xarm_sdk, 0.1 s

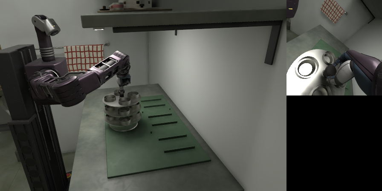R 418 -93 1060, 0 0 -100, 2 100 0, 19, tips 11 16 105, 12 58 106, 6 37 59, -8 34 53, -18 34 47. Base. Camera 499 -1017 1424, 3 92 -39, 100 -4 -3
arm.set_servo_cartesian([418.0, -93.5, 1060.2, 179.9, -0.3, 179.1])
arm.set_gripper_position(205)
arm.move_thumb(10.9, 15.7, 104.8)
arm.move_index(12.2, 58.1, 105.7)
arm.move_middle(5.7, 37.5, 58.6)
arm.move_ring(-8.4, 34.0, 53.1)
arm.move_little(-18.2, 34.2, 47.1)
base.move(0.0, 0.0, 0.0)

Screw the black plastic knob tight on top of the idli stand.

arm.set_servo_cartesian([417.3, -93.4, 1060.5, 179.9, -0.2, 179.0])
arm.set_gripper_position(254)
arm.move_thumb(9.6, 12.9, 104.8)
arm.move_index(15.3, 61.7, 105.7)
arm.move_middle(5.7, 37.5, 58.2)
arm.move_ring(-8.5, 34.0, 53.3)
arm.move_little(-17.5, 34.2, 46.3)
base.move(-0.1, -0.1, 0.0)
